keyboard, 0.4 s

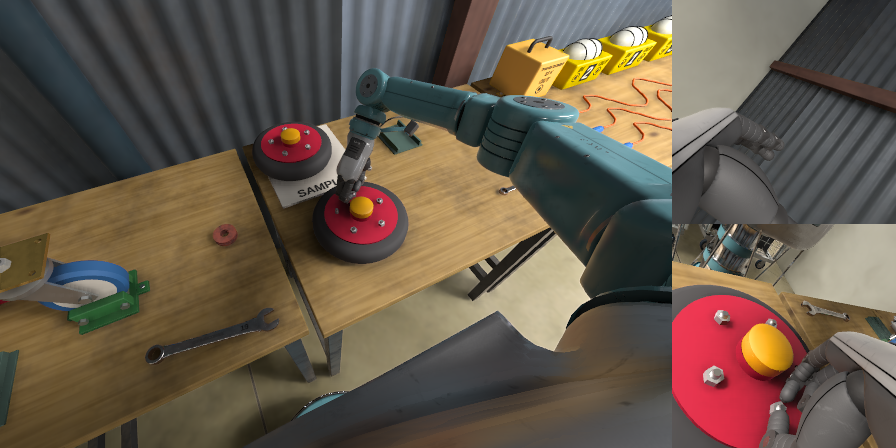R 37 481 435, -1 100 -1, -55 -1 -84, 4, tips 18 34 106, 19 61 108, 6 44 74. L -552 -96 72, -35 -2 94, 90 26 34, 96, tips 15 12 123, 21 -106 124, 4 -106 125. Base. Head -25 54. Camera 534, 0 81 59, 100 0 0

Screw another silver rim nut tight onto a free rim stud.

R> d1 w1 e29 x4 thumb 1 13 -7 index 2 -13 -8 middle 0 0 -4
